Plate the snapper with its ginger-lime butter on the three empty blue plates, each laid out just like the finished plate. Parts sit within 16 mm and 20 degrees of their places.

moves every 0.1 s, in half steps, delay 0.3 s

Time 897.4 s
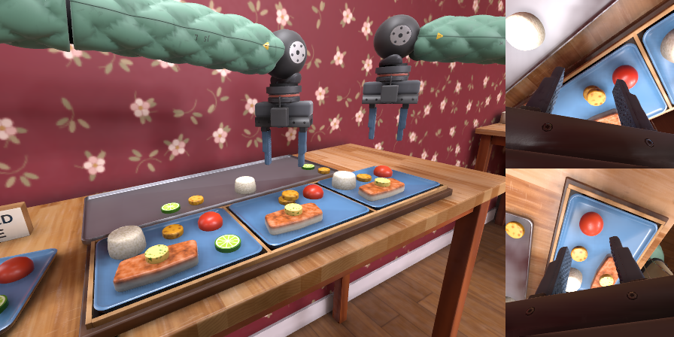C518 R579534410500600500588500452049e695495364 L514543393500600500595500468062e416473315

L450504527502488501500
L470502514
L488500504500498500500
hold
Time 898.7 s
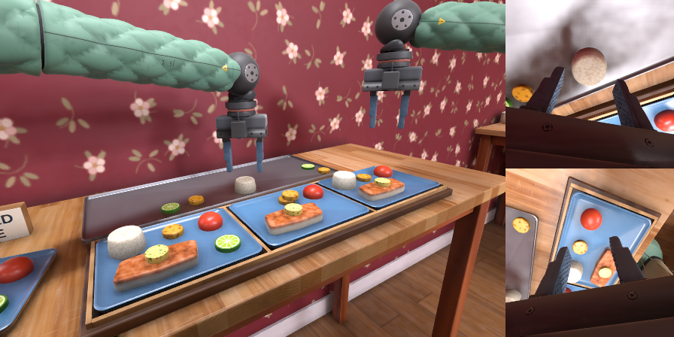C518 R579529410500600500588500452049e695493364 L494552405500600500599500484062e408479312

hold
hold
L498496499500500500484
hold
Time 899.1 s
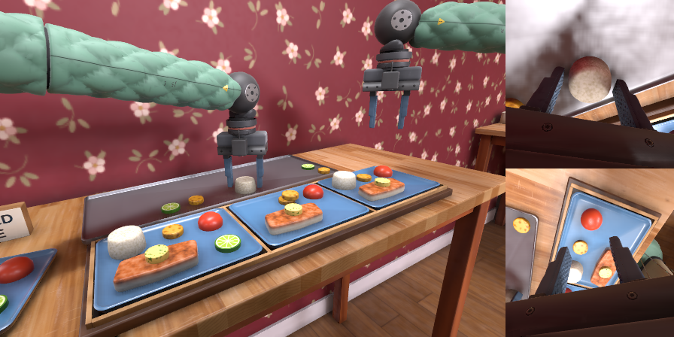C518 R578529410500600500588500452049e695493364 L494560405500600500599500484062e408483313

hold
hold
L499494497
R499496497 L499480497
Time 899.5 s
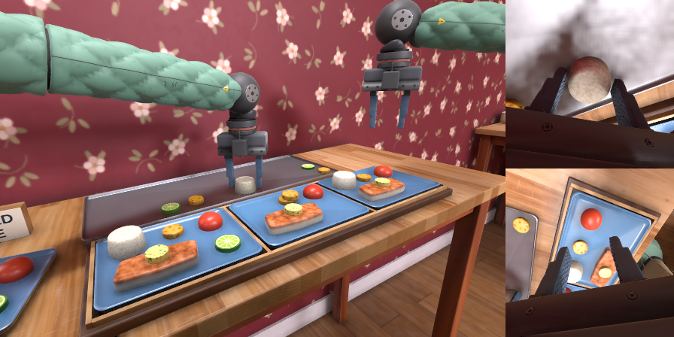C518 R579529410500600500588500452049e695493364 L494561405500600500599500484049e408483314

L499462497
L499442497
L499432497
L500440496
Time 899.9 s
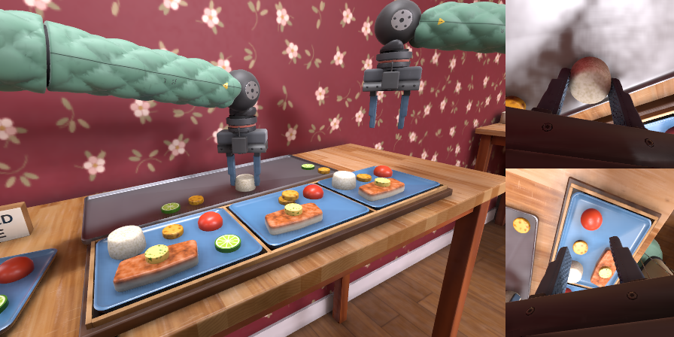C518 R579529410500600500588500452049e695493364 L494558405500600499599500484048e408483313

L499456497e511484502
L499478497
hold
L499496497
